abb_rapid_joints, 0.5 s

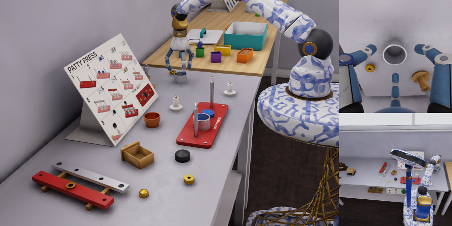R joints 20 54 -6 65 6 62 -86, 604 -229 66, -1 2 -100, 51 86 1, 86, tips 0 -51 146, 44 25 147, -44 25 147. Torso joints 576. Base. Camera 117 1354 669, 29 -85 -45, -95 -31 -3
MoveAbsJ [20.1,54.2,-5.7,65.3,6.1,61.7,-85.9], vmax, fine, tool0;
g_MoveTo 86.0;
Set_thumb [0.0,-51.0,146.3];
Set_index [44.3,25.4,146.5];
Set_middle [-44.1,25.4,146.7];
Set_torso [575.6];
Set_base [0.0,0.0,0.0];

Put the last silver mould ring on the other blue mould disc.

MoveAbsJ [19.4,57.1,-7.2,65.0,7.8,59.1,-86.8], vmax, fine, tool0;
g_MoveTo 61.1;
Set_thumb [0.0,-37.0,146.3];
Set_index [32.9,18.8,146.5];
Set_middle [-33.0,18.8,146.7];
Set_torso [576.4];
